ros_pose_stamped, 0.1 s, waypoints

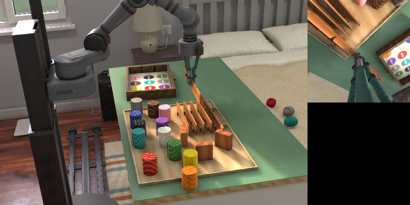R 591 -36 120, 0 -1 -100, -100 5 0, 10. Base. Camera 156 -1715 861, 14 89 -44, 98 -18 -5
pose: {position: {x: 0.5915, y: -0.0365, z: 0.1196}, orientation: {x: 0.691, y: -0.723, z: 0.004, w: 0.004}}
gripper: {position: 0.0096}
base: {forward: 0.0000, left: 0.0000, turn_left: 0.000}

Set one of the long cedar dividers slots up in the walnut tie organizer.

pose: {position: {x: 0.5719, y: 0.0119, z: 0.1212}, orientation: {x: 0.706, y: -0.708, z: -0.004, w: 0.001}}
gripper: {position: 0.0000}
